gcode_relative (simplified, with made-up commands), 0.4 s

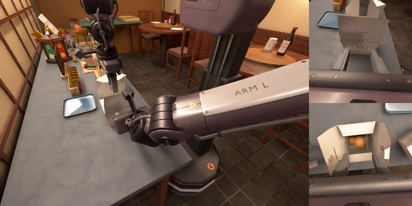R 452 -80 940, 0 -5 -100, 0 -100 5, 50. L 451 54 896, 0 -88 -47, -100 0 0, 46. Base. Camera 544 431 1237, -39 -69 -61, -88 48 2

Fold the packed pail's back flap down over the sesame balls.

T1 G91 G1 X26.6 Y-56.4 Z18.8 A9.0 B8.2 C1.1 S29.5
T2 G91 G1 X-0.9 Y-23.8 Z-0.2
